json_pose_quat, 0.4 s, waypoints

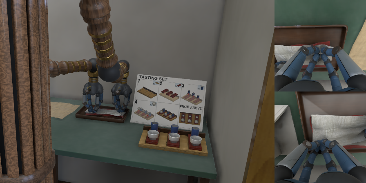R 753 -226 28, 0 0 -100, 71 70 0, 0, tips 0 -8 179, 11 0 180, 0 7 181, -11 0 180. L 687 -62 33, 0 0 -100, -71 70 0, 12, tips 0 16 179, 17 0 180, 0 -16 180, -17 0 180. Base. Camera -776 -558 617, 95 14 -28, 17 -98 6
{"right": {"position": [0.753, -0.226, 0.028], "rotation": [0.000, 0.385, 0.923, 0.002], "gripper": 0.000, "thumb": [0.000, -0.008, 0.179], "index": [0.011, 0.000, 0.180], "middle": [0.000, 0.007, 0.181], "ring": [-0.011, 0.000, 0.180]}, "left": {"position": [0.687, -0.062, 0.033], "rotation": [0.001, -0.385, 0.923, 0.001], "gripper": 0.012, "thumb": [0.000, 0.016, 0.179], "index": [0.017, 0.000, 0.180], "middle": [0.000, -0.016, 0.180], "ring": [-0.017, 0.000, 0.180]}, "base": [0.000, 0.000, 0.000]}

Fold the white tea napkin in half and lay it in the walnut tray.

{"right": {"position": [0.753, -0.226, 0.026], "rotation": [-0.001, 0.385, 0.923, 0.000], "thumb": [0.000, 0.022, 0.158], "index": [-0.032, 0.000, 0.146], "middle": [0.000, -0.036, 0.147], "ring": [0.032, 0.000, 0.146]}, "left": {"gripper": 0.000, "thumb": [0.000, 0.007, 0.179], "index": [0.010, 0.000, 0.179], "middle": [0.000, -0.008, 0.179], "ring": [-0.007, 0.000, 0.179]}}
